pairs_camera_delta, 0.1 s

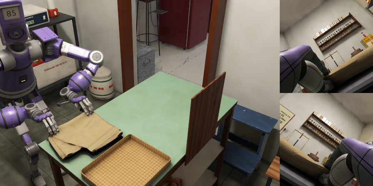R -431 195 1387, 60 78 -18, 39 -49 -78, 3, tips 15 33 124, 21 51 126, 4 51 128, -13 47 122. L -291 114 1506, 61 77 -18, -39 49 78, 2, tips 15 -33 125, 22 -51 126, 2 -50 126, -13 -49 123. Base. Camera 1766, -2 -84 -54

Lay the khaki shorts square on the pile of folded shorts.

R: position x=-3 y=+0 z=+7 rotation rx=-0.3 ry=+0.2 rz=-0.2 grip=-3 thumb thumb_x=+4 thumb_y=+35 thumb_z=-17 index index_x=-2 index_y=-23 index_z=-12 middle middle_x=+2 middle_y=-15 middle_z=-9 ring ring_x=+0 ring_y=+0 ring_z=+0 | L: position x=-2 y=-1 z=+8 rotation rx=+0.0 ry=+0.3 rz=-0.4 grip=-2 thumb thumb_x=+5 thumb_y=-39 thumb_z=-18 index index_x=-4 index_y=+23 index_z=-12 middle middle_x=+3 middle_y=+11 middle_z=-7 ring ring_x=+0 ring_y=+2 ring_z=-1 | base forward=+0 left=+0 turn_left=+0.0
